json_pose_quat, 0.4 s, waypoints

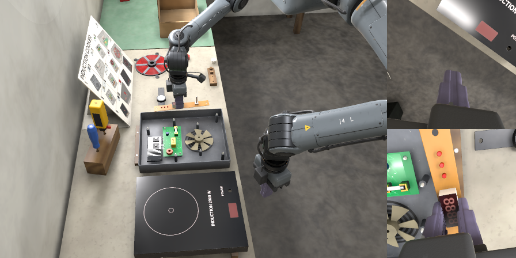R 308 -164 870, 0 -1 -100, -16 -99 1, 19. L 220 400 1014, 0 0 -100, 17 -99 0, 0. Base. Camera 595 902 1900, -21 -65 -73, -95 31 0
{"right": {"position": [0.308, -0.164, 0.870], "rotation": [0.005, 0.997, -0.078, 0.002], "gripper": 0.019}, "left": {"position": [0.220, 0.400, 1.014], "rotation": [0.000, 0.996, 0.085, 0.001], "gripper": 0.000}, "base": [0.000, 0.000, 0.000]}

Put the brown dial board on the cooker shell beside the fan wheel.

{"right": {"position": [0.273, -0.106, 0.870], "rotation": [0.001, 0.986, 0.167, 0.001], "gripper": 0.000}, "left": {"position": [0.220, 0.401, 1.014]}}
